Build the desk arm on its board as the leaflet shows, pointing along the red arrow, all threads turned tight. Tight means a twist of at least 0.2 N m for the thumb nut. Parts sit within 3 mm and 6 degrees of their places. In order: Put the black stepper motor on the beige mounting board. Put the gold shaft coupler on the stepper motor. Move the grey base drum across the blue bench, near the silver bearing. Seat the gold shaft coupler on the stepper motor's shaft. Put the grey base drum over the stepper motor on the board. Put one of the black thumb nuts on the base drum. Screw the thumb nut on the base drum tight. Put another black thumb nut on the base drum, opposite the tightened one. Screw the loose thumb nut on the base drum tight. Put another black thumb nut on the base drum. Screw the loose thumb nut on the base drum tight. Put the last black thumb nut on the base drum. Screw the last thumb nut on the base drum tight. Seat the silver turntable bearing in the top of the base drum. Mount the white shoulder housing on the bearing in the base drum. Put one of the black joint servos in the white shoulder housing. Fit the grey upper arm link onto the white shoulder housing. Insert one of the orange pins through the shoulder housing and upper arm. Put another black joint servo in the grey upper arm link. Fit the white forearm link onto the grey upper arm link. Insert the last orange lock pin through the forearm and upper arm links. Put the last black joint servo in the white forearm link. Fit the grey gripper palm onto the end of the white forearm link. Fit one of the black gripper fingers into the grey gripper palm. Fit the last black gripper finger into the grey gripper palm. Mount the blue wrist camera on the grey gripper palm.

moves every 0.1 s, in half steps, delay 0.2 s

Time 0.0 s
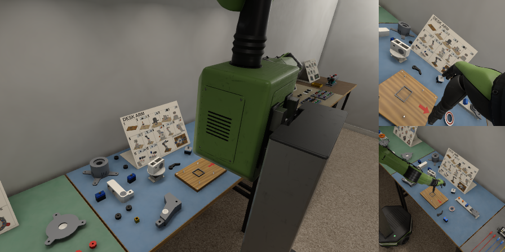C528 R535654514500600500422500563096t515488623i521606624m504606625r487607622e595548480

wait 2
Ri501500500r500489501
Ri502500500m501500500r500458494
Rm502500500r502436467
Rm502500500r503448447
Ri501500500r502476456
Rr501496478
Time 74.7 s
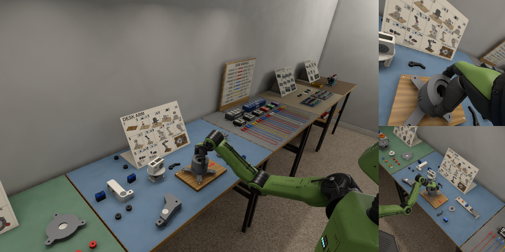C528 R520681499499600500474500596082t515498624i524595626m507595625r490543556e585671448

hold
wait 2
R500500498
hold
R500498496t501536498
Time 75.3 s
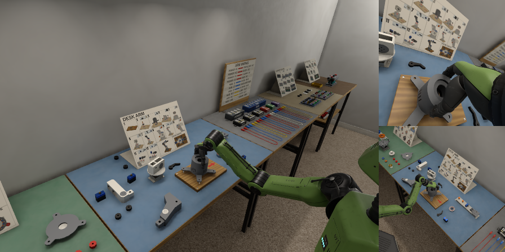C528 R520681499499600500474500596082t515498624i524595626m507595625r490543556e585671448

hold
R500500498
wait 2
R498510502498498498500
R496516504496498496500
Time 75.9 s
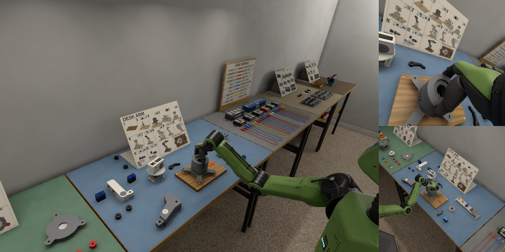C528 R520681499499600500474499596082t515498624i524595626m507595625r490543556e585671448

R496504504496498496500
R496494504
R496492502
hold
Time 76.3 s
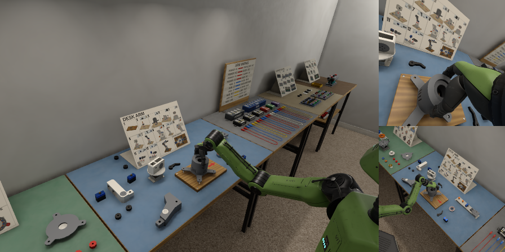C528 R520681499500600500473500596082t515498624i524595626m506595625r490543556e584670448

hold
hold
hold
R500498500
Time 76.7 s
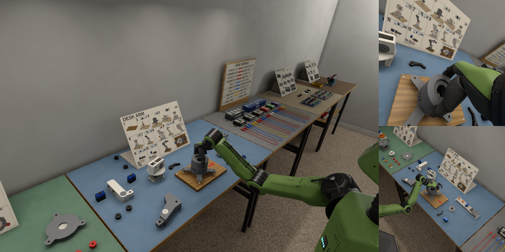C528 R520680499501600499472501596082t515498624i524595626m506595625r490543556e583669448

hold
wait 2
R502500500
hold
hold
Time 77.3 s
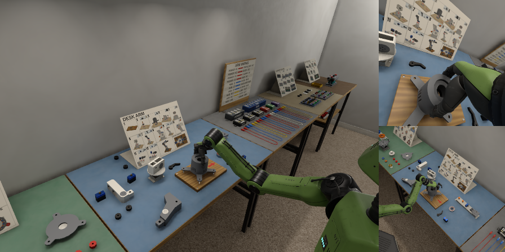C528 R520680499501600499472502596082t515498624i524595626m506595625r490543556e583669448

R500502498
R500504498
R500506498
R500506500
R500508500
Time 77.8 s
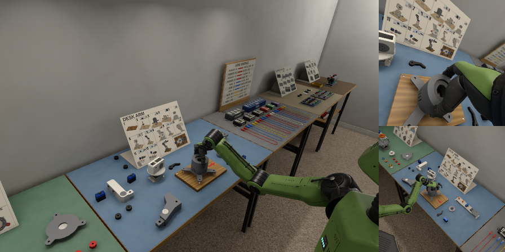C528 R520681499501600499473501596082t515498624i524595626m506595625r490543556e584670448

R498512500
R498514500
R498518500
R498520500
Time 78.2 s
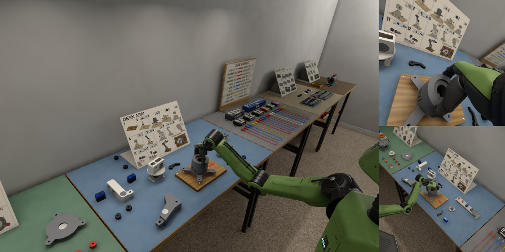C528 R520681499500600500473500596082t515498624i524595626m506595625r490543556e584670448

R498524502
R498502502498500498500
hold
hold
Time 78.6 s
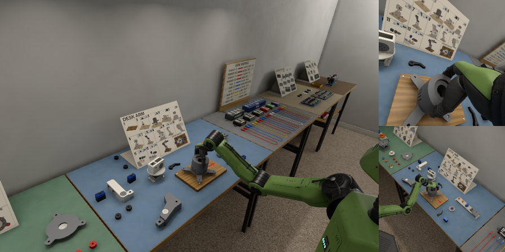C528 R521681499500600501473499596082t515498624i524594626m506594625r490543556e585671448

hold
Rt500537498i497482500m501482499
hold
R496502498498500498500
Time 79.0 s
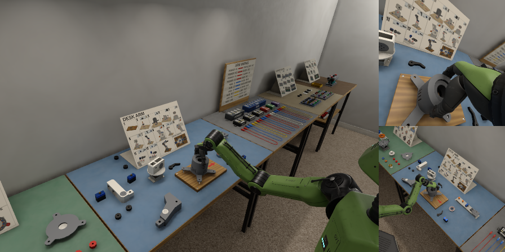C528 R521681500500600500473500596082t515498624i524595626m506595625r490543556e585670448

R498502498
hold
R498500498
R498500498
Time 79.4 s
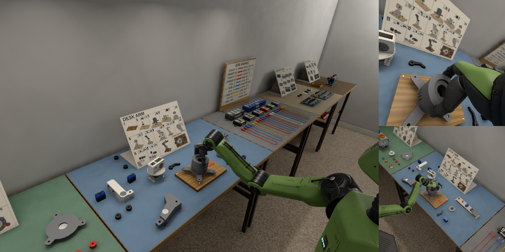C528 R521681499501600500473501596082t515498624i523595625m506595625r490543556e584670448

R498500496
hold
hold
hold
R500500498
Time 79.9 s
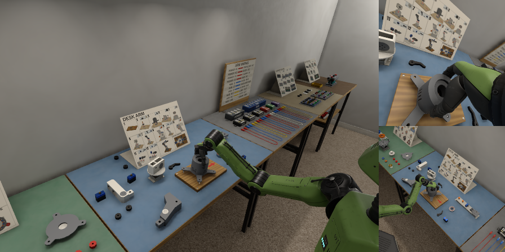C528 R521681499501600499473501596082t514498624i523595625m506595625r490543556e585670448

hold
hold
R498500500
hold
hold
R498500502
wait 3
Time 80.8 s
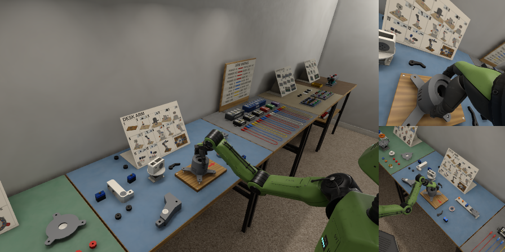C528 R521681499501600499473501596082t514498624i523595625m506595625r490543556e584670448

R498500502
hold
R498500502
hold
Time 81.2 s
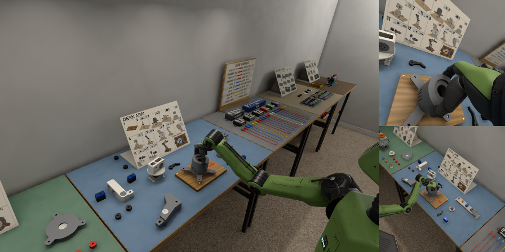C528 R520681499501600499473501596082t514498624i523595625m506595625r490543556e584670448

hold
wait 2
R500500498
hold
R500500498
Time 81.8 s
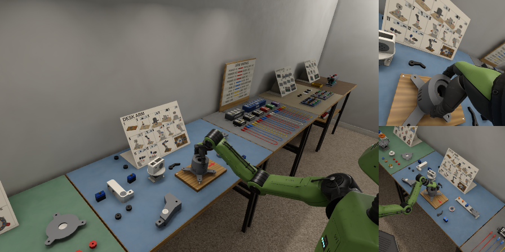C528 R520681500501600499473501596082t514498624i523595625m506595625r490543556e584670448

hold
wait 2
R498510500498498496500
R498516502496498496500
R498506502496498496500
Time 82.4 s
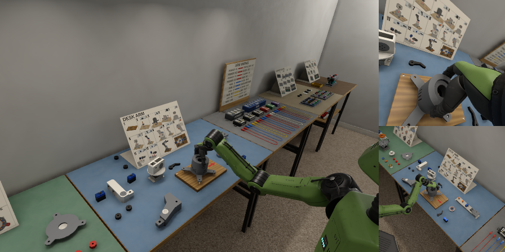C528 R520681499501600499472501596082t514498624i523595625m506595625r490543556e584670448

R498494502
R496492500
hold
R500494498
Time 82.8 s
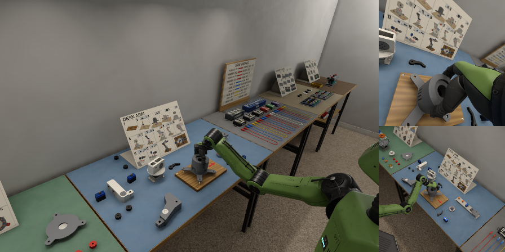C528 R520681500503600498471503596082t514498624i523595625m506595625r490543556e583669448

hold
hold
hold
hold
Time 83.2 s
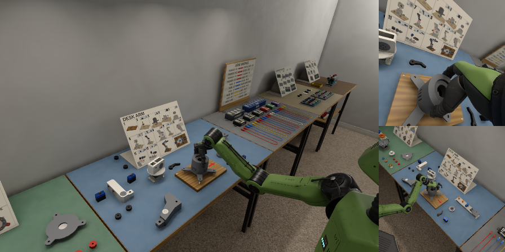C528 R520680500503600497471503596082t514498624i523595625m506595625r490543556e583669448

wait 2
R500500500502500502500
R500502500
hold
R500502500
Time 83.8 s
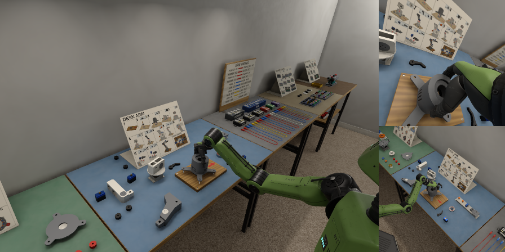C528 R520680500502600498471502596082t514498624i523595625m506595625r490543556e583669448

R500506500
R500508500
R502510498
R500512500
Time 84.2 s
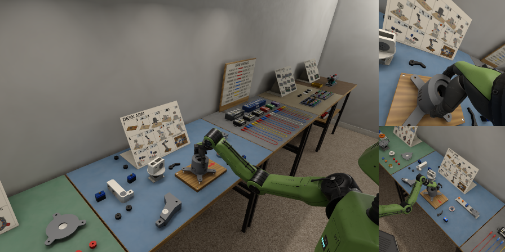C528 R520681500502600499471502596082t514498624i523595625m506595625r490543556e583669448

R500514500
R500518500
R500522500
R500502502500500500500
